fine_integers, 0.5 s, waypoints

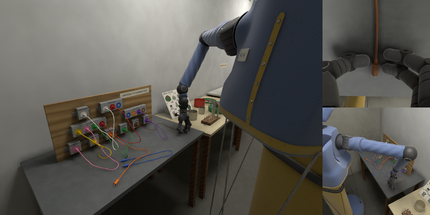R 161 -686 3, -4 5 -100, -78 -63 0, 22, tips 0 -23 159, 15 22 160, -15 22 160. Base. Camera 501 461 610, -13 -94 -31, -99 13 0
16075,-68560,318,-28036,13452,943,2224,0,-2306,15877,1517,2174,15972,-1517,2161,16029,0,0,0

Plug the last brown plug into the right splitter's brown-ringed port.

16017,-68512,107,-28031,13453,917,1317,0,-1783,15850,1517,1721,15997,-1517,1661,16029,-6,-1,-1
